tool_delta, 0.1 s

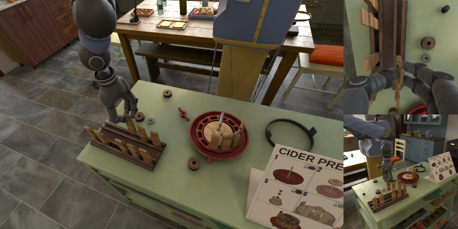R -217 481 406, 2 100 4, 44 -4 90, 3, tips 0 -13 176, 15 12 178, -15 12 178. Camera 652, -7 77 64, 100 9 0

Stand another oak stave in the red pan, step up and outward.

R498503448500500506497t500516492i500488495m500488495
